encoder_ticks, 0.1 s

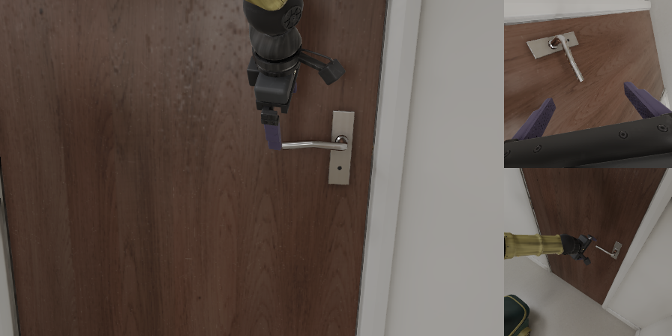R joints 82 68 50 77 -23 22 -127, 545 -512 1094, 68 -7 -73, -71 17 -68, 110. Torso joints 854. Camera -251 -527 1217, 96 8 -26, 9 -100 3
2975,2819,2622,2919,1785,2297,608,110,854

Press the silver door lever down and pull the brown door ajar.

2981,2903,2699,2824,1752,2354,488,110,854
